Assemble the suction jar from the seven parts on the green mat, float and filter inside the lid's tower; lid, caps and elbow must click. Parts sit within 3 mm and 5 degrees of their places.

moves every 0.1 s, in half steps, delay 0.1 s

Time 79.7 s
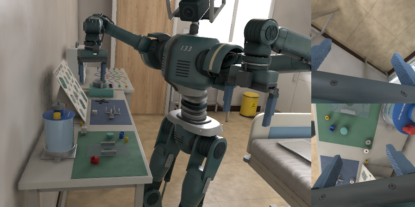C517 R439567523499600500418499443081e430512598 L562558416500600500560500420110e628519449

hold
hold
hold
hold
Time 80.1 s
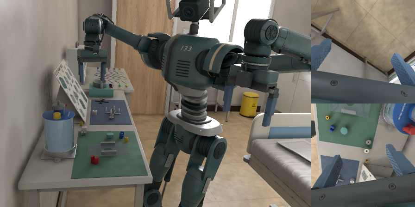C517 R439567523500600500418500443081e430512598 L562558416500600500560500420110e628519449

hold
hold
hold
hold
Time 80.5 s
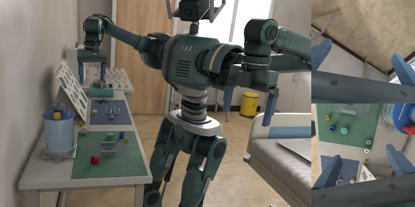C517 R439567523500600500418500443081e430512598 L562558416500600500560500420110e628519449

done
